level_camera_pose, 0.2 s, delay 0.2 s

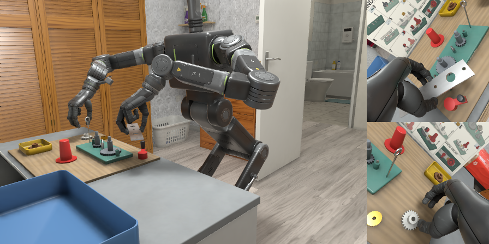R -421 284 1182, -1 100 -1, -62 -1 -78, 32, tips 15 24 124, 24 70 125, 6 70 125, -10 40 66, -22 40 59. L -167 250 936, 0 100 0, 97 0 25, 32, tips 15 -24 124, 24 -71 125, 7 -71 125, -10 -43 56, -22 -42 51. Base. Camera 361, -1 24 97, 100 3 0
R395571546499600499438499422032t500500500i500500500m500500500r500500500l500500500 L458562484500600500597500525032t500500500i500500500m500500500r500500500l500500500 B500500500

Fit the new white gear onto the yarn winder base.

R397574547500600500439500421032i500501500l501500501 L458562484500600500597500525018t502472491i499515497m499514495l501500500
